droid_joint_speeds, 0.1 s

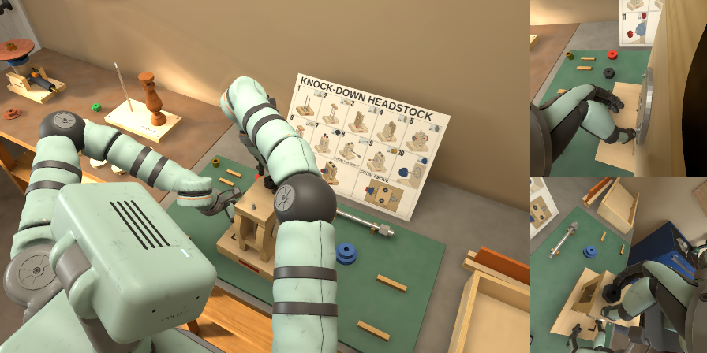R joints 130 10 -108 47 -100 137 -67, 495 50 243, 7 20 -98, -35 -91 -22, 43, tips 12 12 105, 21 66 105, 6 67 105. L joints 102 65 -104 125 -136 61 -54, 460 116 74, -4 -57 -82, -75 -52 40, 40, tips 13 -13 104, 20 -65 105, 5 -65 105. Torso joints 241. Base. Camera -18 -256 908, 58 36 -74, 50 -87 -3

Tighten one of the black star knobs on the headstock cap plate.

[0.07, 0.43, 0.26, 0.94, -0.14, -0.99, -0.83, 0.46, 0.000, 0.000, 0.000, 0.000, 0.000, 0.000, 0.000, 0.000, 0.000, 0.00, 0.00, 0.00, 0.00, 0.00, 0.00, 0.00, 0.42, 0.000, 0.000, 0.000, 0.000, 0.000, 0.000, 0.000, 0.000, 0.000, 0.000, 0.000, 0.000, 0.00]
